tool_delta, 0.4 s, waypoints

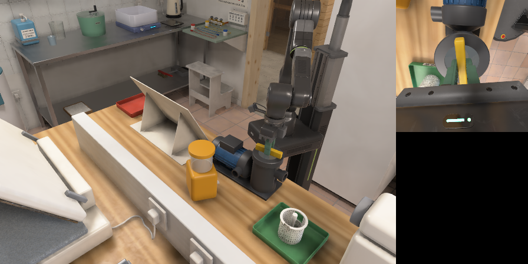R 260 670 852, 0 100 0, 58 0 82, 15. Base. Camera 854, 0 57 82, 100 0 0

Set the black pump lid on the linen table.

R501479476500500522485 B500500500
